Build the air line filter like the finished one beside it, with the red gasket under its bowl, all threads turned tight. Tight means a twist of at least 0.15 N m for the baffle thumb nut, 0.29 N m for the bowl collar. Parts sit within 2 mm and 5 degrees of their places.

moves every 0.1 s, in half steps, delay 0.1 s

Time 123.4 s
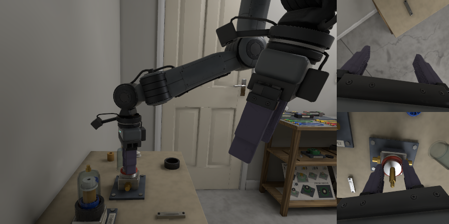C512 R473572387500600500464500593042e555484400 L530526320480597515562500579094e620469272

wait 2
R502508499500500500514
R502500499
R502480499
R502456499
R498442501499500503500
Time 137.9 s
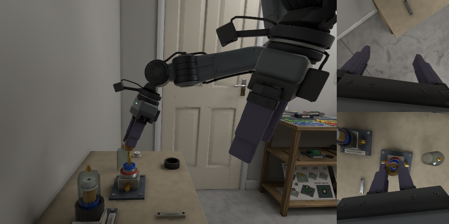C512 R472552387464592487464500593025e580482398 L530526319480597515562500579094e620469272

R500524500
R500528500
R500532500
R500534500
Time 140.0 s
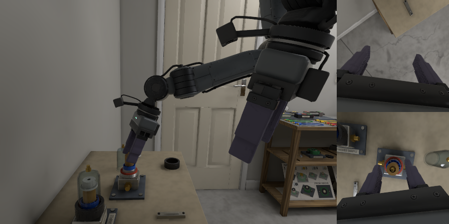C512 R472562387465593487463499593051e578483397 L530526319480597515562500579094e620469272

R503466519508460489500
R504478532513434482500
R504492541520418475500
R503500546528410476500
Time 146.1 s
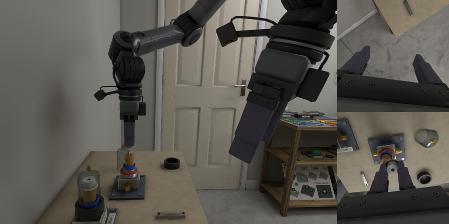C512 R472553390500600500482500598024e515460447 L530526319480597515562500579094e619469272

R501504486500486500500
R499502498500496500500
hold
hold
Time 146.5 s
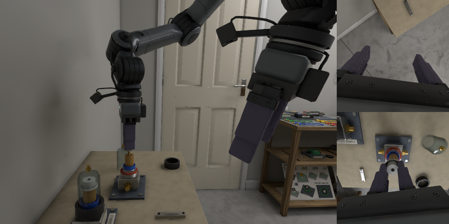C512 R472554387500600500471500596024e513460444 L530526319480597515562500579094e620469272

hold
R501502502
R504506503
R504510503
R504514503
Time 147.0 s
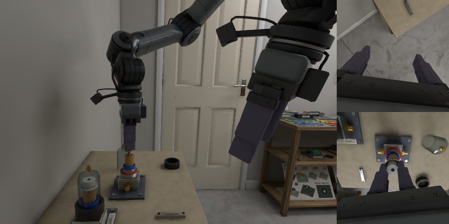C512 R473555387500600500471500596024e513460444 L530526319480597515562500579094e620469272

R501514502
R500514500
R500512500
R500506500
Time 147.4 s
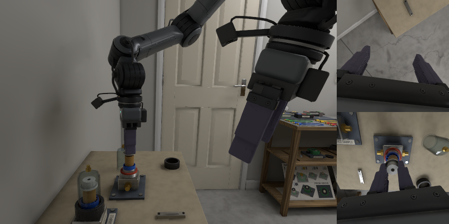C512 R473558387500600500471500596024e514461444 L530526319480597515562500579094e620469272

hold
hold
R501504502500522500500
R500504500500548500500e518516495
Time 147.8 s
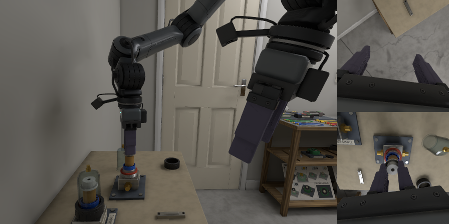C512 R473558387500600500473500596024e514461443 L530526319480597515562500579094e620469272

R500504500500572500500
R500504500500592500500
R500504500500602500500
R500504500500602500500
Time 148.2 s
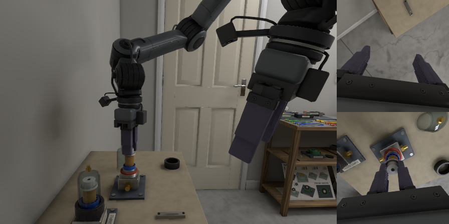C512 R473558387500600500532500595024e518465442 L530526319480597515562500579094e620469272

R500504500500602500500
R500504500500604500500
R500504500500604500500
R501504502500604500500e539528476
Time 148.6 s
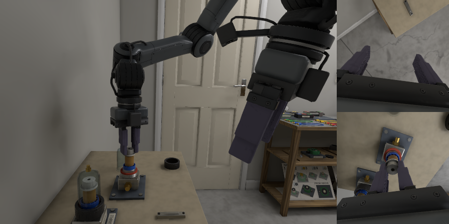C512 R473558387500600500589500545024e524470439 L530526319480597515562500579094e620469272

R501504502500604500500
R501504502500602500500
R501504502500602500500
R501504502500604500500
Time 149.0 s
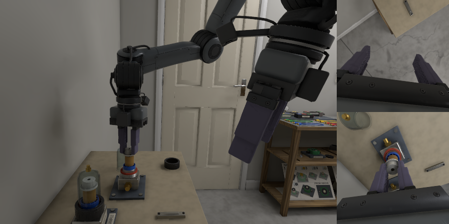C512 R473558387500600500595500469024e532476433 L530526319480597515562500579094e620469272

R501504502500604500500
R501504502500604500500
R501504502500604500500
R501504502500604500500
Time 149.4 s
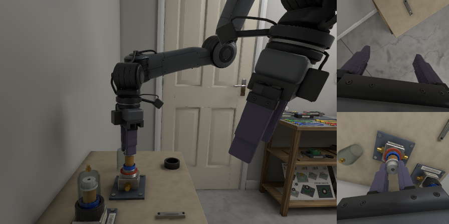C512 R472558387500600500545500411024e541481426 L530526319480597515562500579094e620469272

R501504502500604500500
R503504501500604500500
R503504501497602499500
R503504501497602499500
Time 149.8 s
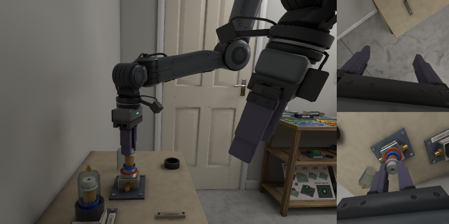C512 R472558387500600500468500405024e550484419 L530526319480597515562500579094e620469272

R503504501500604500500
R503504501500604500500
R503504501497604499500
R503504501498604501500
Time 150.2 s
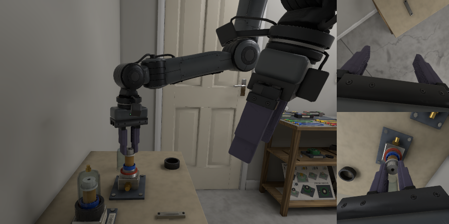C512 R472558388500600500410500455024e556485414 L530526319480597515562500579094e620469272

R503504501500602500500
R503504501500602500500
R503504501500604500500e503502485
R502504499500604500500
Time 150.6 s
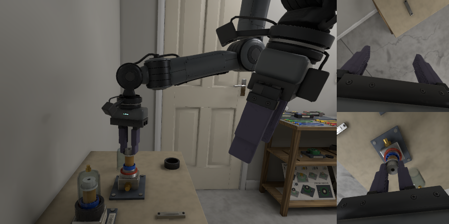C512 R473558388500600500405500531024e559485410 L530526319480597515562500579094e620469272

R502504499500604500500
R502504499498600501500
R502504499498580501500
R502504499500558500500e498498488
